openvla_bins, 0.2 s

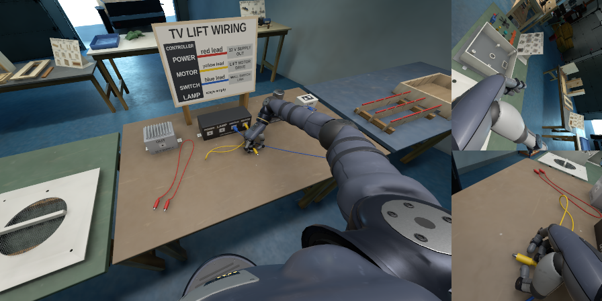R 139 6 734, 15 86 50, -91 32 -27, 13, tips 17 27 106, 18 67 107, 6 43 74, -10 40 66, -21 39 60. L -585 -37 143, -46 -60 66, 79 -61 0, 96, tips 15 12 123, 21 -106 124, 4 -106 125, -13 -107 122, -28 -104 102. Base. Head -22 49. Camera 564, 0 -65 -76

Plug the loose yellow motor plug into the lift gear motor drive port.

128 132 131 128 128 128 23 128 131 128 128 125 128 128 128 128 128 128 128 128 128 128 128 128 128 128 128 128 255 128 128 128 128 128 128 128 128 128 128 128 128 128 128 128 128 128 128 128 128
